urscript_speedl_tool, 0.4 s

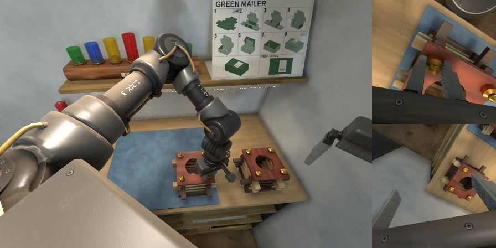R 319 294 138, 0 100 0, -73 0 68, 110. L 95 595 284, 0 100 0, -93 0 -36, 24. Base. Head 32 46. Camera 762, 0 72 70, 100 0 0

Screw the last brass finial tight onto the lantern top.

speedl(in_tool([0.000, 0.000, 0.000, 0.00, 0.00, 0.00]), a=5) # right
rq_move(0) # right
speedl(in_tool([0.000, 0.000, 0.000, 0.00, 0.00, 0.00]), a=5) # left
rq_move(173) # left
set_base([0.000, 0.000, 0.000])
set_head([0.00, 0.00])
